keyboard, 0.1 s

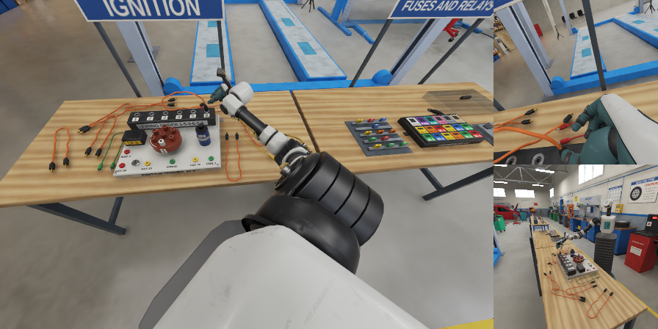R -158 484 695, -79 60 9, 14 3 99, 17, tips 15 24 124, 15 69 126, 6 44 74, -10 41 66, -22 39 60. Base. Head -52 55. Camera 640, 2 83 55, 100 -2 0

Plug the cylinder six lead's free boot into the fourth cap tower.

B 11 -3 -0.1
